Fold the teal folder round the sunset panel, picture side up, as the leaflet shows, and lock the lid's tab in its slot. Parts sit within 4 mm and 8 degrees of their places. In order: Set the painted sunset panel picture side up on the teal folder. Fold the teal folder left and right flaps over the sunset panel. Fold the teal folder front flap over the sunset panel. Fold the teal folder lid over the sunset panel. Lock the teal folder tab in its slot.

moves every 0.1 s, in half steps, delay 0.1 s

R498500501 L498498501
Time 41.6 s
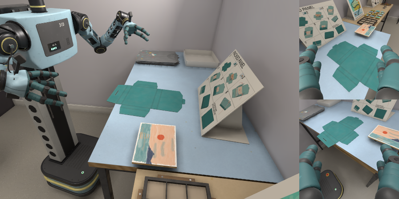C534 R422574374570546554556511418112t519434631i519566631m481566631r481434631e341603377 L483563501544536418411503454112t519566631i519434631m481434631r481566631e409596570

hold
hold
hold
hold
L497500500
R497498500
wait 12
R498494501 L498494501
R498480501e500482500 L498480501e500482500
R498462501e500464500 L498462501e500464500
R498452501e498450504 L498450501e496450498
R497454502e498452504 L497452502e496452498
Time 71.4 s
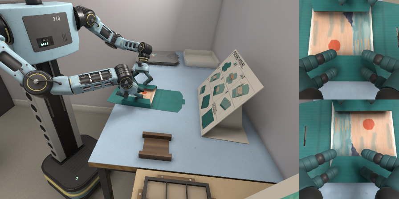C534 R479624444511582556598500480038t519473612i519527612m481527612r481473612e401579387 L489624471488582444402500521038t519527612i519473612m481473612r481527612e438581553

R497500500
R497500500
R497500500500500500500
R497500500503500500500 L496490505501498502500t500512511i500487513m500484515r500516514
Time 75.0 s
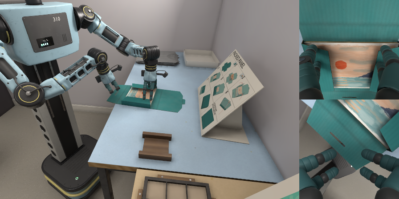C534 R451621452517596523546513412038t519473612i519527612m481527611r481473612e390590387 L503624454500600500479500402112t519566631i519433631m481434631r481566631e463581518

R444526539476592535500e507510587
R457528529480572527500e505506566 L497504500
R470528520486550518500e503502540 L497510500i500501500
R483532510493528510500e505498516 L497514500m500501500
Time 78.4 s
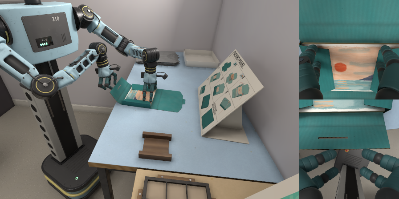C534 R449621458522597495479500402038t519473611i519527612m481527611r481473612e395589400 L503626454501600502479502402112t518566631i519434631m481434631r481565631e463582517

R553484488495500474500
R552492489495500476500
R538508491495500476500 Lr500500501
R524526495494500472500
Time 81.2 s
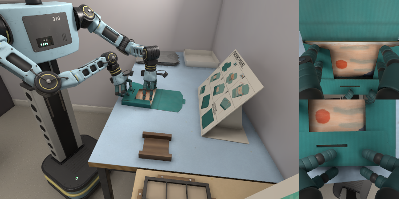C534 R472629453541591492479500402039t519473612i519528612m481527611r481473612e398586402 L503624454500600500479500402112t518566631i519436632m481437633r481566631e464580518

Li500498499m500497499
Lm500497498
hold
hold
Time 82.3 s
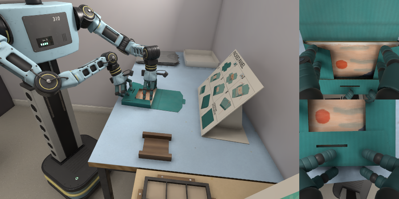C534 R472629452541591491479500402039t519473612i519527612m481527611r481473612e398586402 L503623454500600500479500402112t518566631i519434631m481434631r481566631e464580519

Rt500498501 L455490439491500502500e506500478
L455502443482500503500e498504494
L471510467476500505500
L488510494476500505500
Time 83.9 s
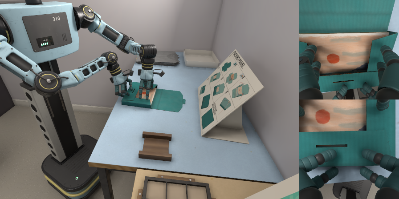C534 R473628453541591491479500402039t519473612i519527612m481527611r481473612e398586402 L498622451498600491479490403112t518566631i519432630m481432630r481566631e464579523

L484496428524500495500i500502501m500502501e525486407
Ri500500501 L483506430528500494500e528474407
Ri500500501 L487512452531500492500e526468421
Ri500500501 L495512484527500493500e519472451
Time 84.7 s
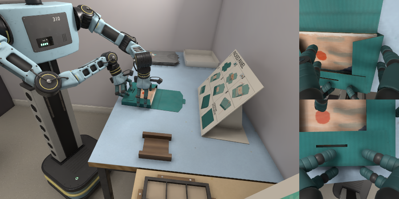C534 R473628453541591491479500402039t519472612i519527612m481527611r481473612e398586402 L496624441504599517480517404112t518566631i519434631m481434631r481566631e470574504

Ri500500501 L502500516
Ri500500501 Lt501498501r500498501
Ri500500501 L500500503r500496502
Ri500501500 L499496498494500502500r500495502
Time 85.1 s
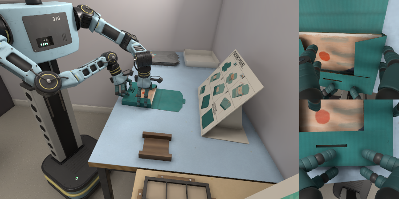C534 R473628453541591492479500402039t519472612i519527612m481527611r481473612e398586402 L497624443504599517480517404112t518569630i519434631m481434631r481570630e471572507

Ri500501500 L496492495488500504500t500495502r500494503
Ri500501500 L497486500478500504500r500494503
Rt499499500i500500501 L498482504472500506500t500496502r500494502
hold
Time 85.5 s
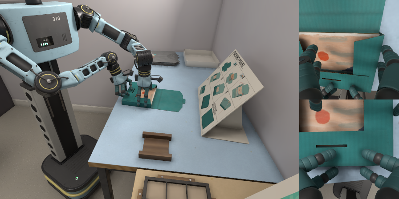C534 R473628453541591492479500402039t519472612i519527612m481527611r481473612e398586402 L496623443503599512479512403112t519566631i519434631m481434631r481566631e471572509

R497508500 L501490504t500500501r500499500
Rt500498501 L500496500494500502500t500502499r500502499
Lr500503499
Lr500503499
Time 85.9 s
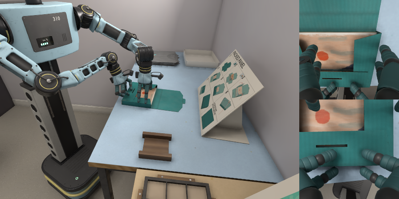C534 R473628453541591491479500402038t518473611i519527612m481527611r481473612e398586402 L497621443501600502479502402112t519565632i519434631m481434631r481563632e470572514

hold
Rt501497502 L498502501496500501500
L498506501490500503500
L500508503482498503500
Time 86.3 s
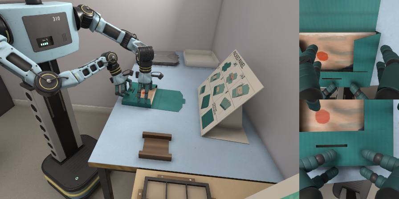C534 R473628453541591491480500402038t518473611i519527612m481527611r481473612e398586402 L497621443500600501479501402112t519566631i519434631m481434631r481566631e470572514

L499512506476498505500
Ri500501501 L500512507476498505500
Rt500497502 L499512506476500505500
L501508504481500504500
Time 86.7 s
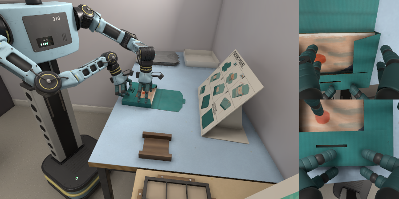C534 R473628453541591492479500402038t518473611i519527612m481527611r481473612e398586402 L497623444498599490480490403112t519566631i519434631m481434631r481566631e469573519

L500506503485500504500
L500504503491500502500
L500502503
L499500506
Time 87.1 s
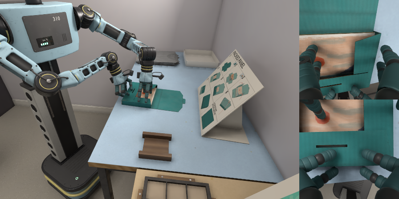C534 R473628453541591492479500402038t519473612i519527611m481527611r481473612e398586402 L497624444496598481480481404112t519566631i519434631m481434631r481566631e467574524

L499500506
L499500506
L500498503504500499500
L499494498510500497500
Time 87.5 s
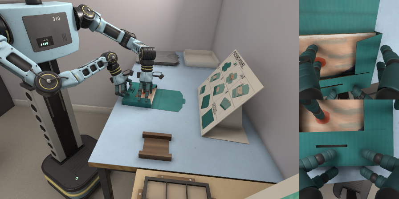C534 R473628453541591492479500402038t519473612i519527611m481527611r481473612e398586402 L497624445496598481481480404112t519566631i519434631m481434631r481566631e467574525

L497486492522500496500
L496484491524500495500
L497488492519500496500
hold
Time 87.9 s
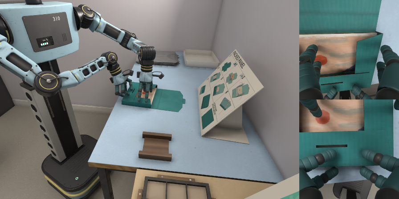C534 R473628453541591492479500402038t519473612i519527611m481527611r481473612e398586402 L497623445497599489480489403112t519566631i519434631m481434631r481566631e468573521

hold
L498498501
hold
L497500500498500501500
L499504498492500503500
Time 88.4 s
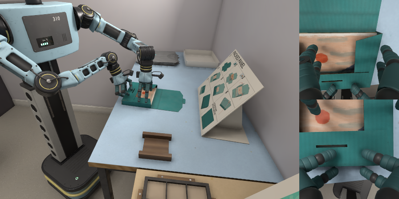C534 R473628453541591492479500402038t519473612i519527611m481527611r481473612e398586402 L497622444499600493480493402112t519566631i519434631m481434631r481566631e469573519

L498508497485500504500
Ri500502501 L499510498481500504500
L498512501480498503500
L500510503481498502500
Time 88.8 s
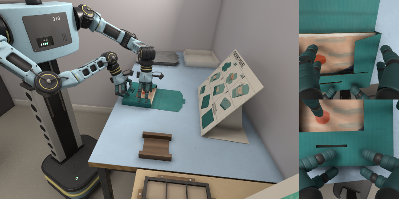C534 R473628453541591492479500402038t519473612i519527611m481527611r481473612e398586402 L497623444497599488480487403112t519566631i519434631m481434631r481566631e468573521

L500508503484500502500
L500504503
L499502506
L500504507
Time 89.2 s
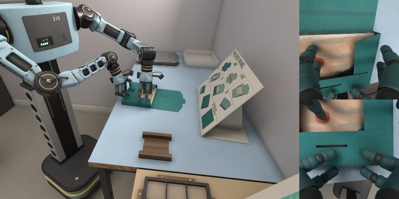C534 R473628453541591492479500402039t519473612i519527611m481527611r481473612e398586402 L497624444496598479481478404112t519566631i519434631m481434631r481566631e467574525

L502504509
hold
hold
Li500499499m500498499
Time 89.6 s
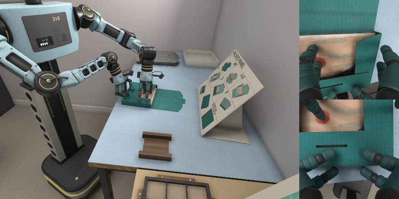C534 R473628453541591492479501402039t519472612i519527611m481527611r481473612e398586402 L497624445496598478481478404112t519566631i519435632m481436632r481566631e467574526

Lm500497499
Ri500502502 Li500498499
hold
Rt500498501 L498502501504500499500m500496499
R494508499 L498496497515500496500m500496498
L496488491524500495500
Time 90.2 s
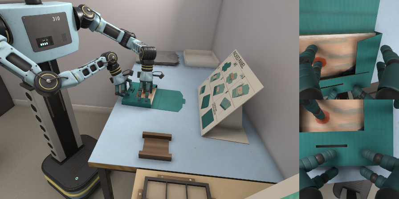C534 R473628453541591492479500402038t519472612i519527612m481527611r481473612e398586402 L497624445496598479481479404112t519566631i519433631m481435632r481566631e467574526

R493508500 L494482482530500493500m500499499
R490508500 L494482475530500493500i500501501m500501501
L493484470526500495500m500502501
L493494473526500495500
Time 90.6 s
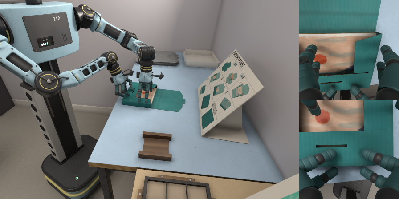C534 R472628453541591491479500402038t519473612i519527612m481527611r481473612e398586402 L497622444499600493481493402112t519566631i519433631m481432630r481566631e469573518

R493508500 L493506480532500493500
L496512491532500493500
L497512500527500493500
L500508507518500494500
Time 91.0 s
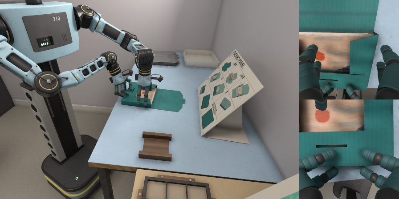C534 R472628453541591491479500402038t519473612i519527612m481527611r481473612e398587402 L496623441501600509481509402112t519566631i519434631m481434631r481566631e471572508

L501504514
L502500516
L502500516
L500500513
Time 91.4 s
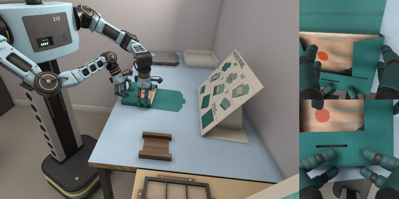C534 R472628453541591491479500402038t519473612i519527612m481527611r481473612e398587402 L497624442504599517481517403112t519566631i519434632m481434631r481567631e471572506

hold
Ri500503501 L498500501r500498501
L498498494498500501500
L497496490494500502500t499498501r500497501
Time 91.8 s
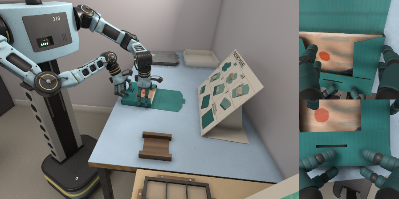C534 R472628453541591491479500402039t519473612i519527612m481527611r481473612e397587402 L497624444504599517481517403112t519567631i519434632m481434631r481568630e471572507

Ri500503502 L497490490487500502500
L495486494481500504500t500499500r500499500
L498484501476500505500
L499486506478500504500
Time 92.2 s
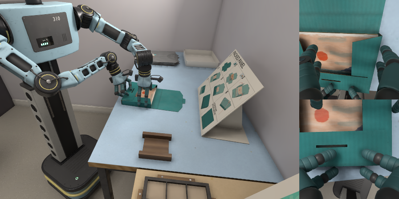C534 R472628453541591492479500402039t519473612i519527612m481527611r481473612e397587402 L497623442502599511481511403112t518565631i519434632m481434631r481565631e471572509

Lt500501500r500501500
hold
hold
hold
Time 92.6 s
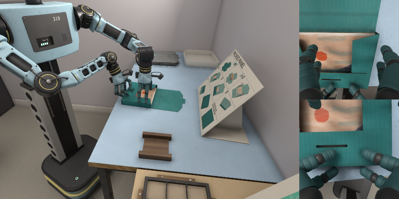C534 R472628453541591491479500402039t519473612i519527612m481527611r481473612e397587402 L497621443501600502481502402112t519566631i519434632m481434631r481566631e471572514

L497480500t500494500i500506500m500506500r500494500
L497462500t500488500i500512500m500512500r500488500
L499454498t500489500m500512500e505492496
L504458502500500497500t500489499i500510499m500511499r500489499
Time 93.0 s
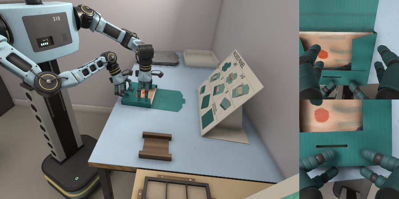C534 R472628453541591491479500402039t519473612i519527612m481527611r481473612e398587402 L497618443501600501481501402100t519558631i519442632m481442631r481559632e471571514

L523472508496500485500t500489499i500510499m500511499r500489499
L545484517493500470500t500489496i500510499m500511496r500489498
L575492527489500451500t500487488i500511493m500512489r500488491
L598496534486500438500t500490489i500513487m500513487r500485485
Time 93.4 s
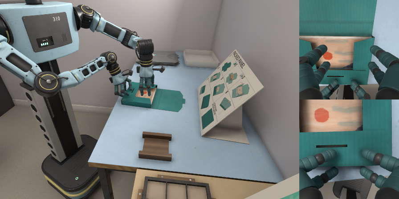C534 R472628453541591491479500402039t519473612i519527612m481527611r481473612e398587402 L501613444510600499481501402074t519544629i519453631m481455629r481546630e471570515

L617498533485500429500i500506491m500506492r500494491
L625500527486500431500t500495494i500505492m500506493r500495493
L627504513487502440500t500496496i500505494m500504496r500496496
L628512497489502448500t500497499i500507498m500506498r500494498
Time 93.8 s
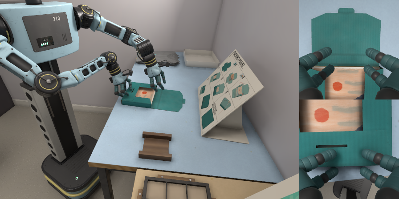C534 R472628453541591491479500402039t519473612i519527612m481527611r481473612e398587402 L520613449544590492481500402055t519534617i519463620m481465618r481535619e470568524

L634524485491502457500t500499499i500504496m500502498r500498497
L638538477493500463500i500501498
L628546475495500469500i500500498
L609548476497500475500
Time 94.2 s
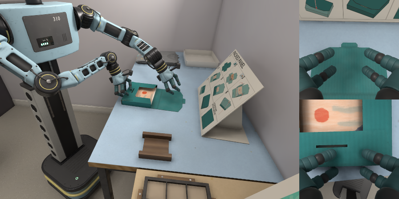C534 R472628453541591491479500402039t519473612i519527612m481527611r481473612e397587402 L542617447562577488481500402048t519532616i519468616m481468616r481532616e470569521

L572546484497502482500
L538542491
L515536496
L502534499499500496500
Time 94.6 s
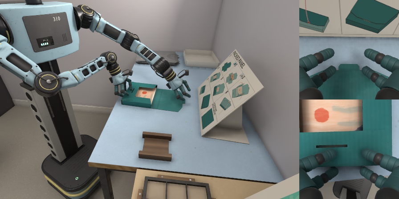C534 R472628453541591491479500402039t519472612i519527612m481527611r481473612e397587402 L554624444568572486481500402048t519532616i519468616m481468616r481532615e471572512

L499528498
L497524500
hold
Rt499499501 L497508500
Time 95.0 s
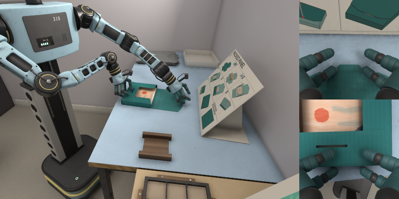C534 R472628453541591491479500402039t519472612i519527612m481527611r481473612e398587402 L555629444569571486481500402048t519532616i519468616m481468616r481532615e470573510

hold
hold
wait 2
Rt501497501 L500506497t500490493i500510493m500510494r500490494
L503508498
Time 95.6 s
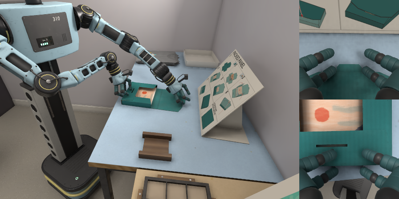C534 R472628453541591492479500402038t517473611i519528612m481527611r481473612e397587402 L555629444570571486481500402048t519532616i519468616m481468615r481532615e470574510

L503508498t500491495r500491495
Rt501497502 Lt500502500i500499500m500499500r500501500
Lt500499500i500503499m500506498r500494498
Lt500494496i500512495m500515493r500486493
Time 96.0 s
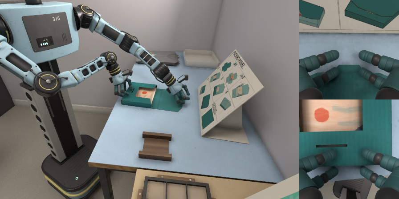C534 R472628453541591491479500402038t518473611i519527612m481527611r481473612e397587402 L555630444569571486481500402030t519523610i519477610m481474611r481525611e470574509

Lt500486491i500520487m500523486r500478486
Lt500488492i500518488m500525484r500476484
Lt500494496i500509495m500523485r500478485
Rt500498501 Lt500500499i500497504m500520489r500481489
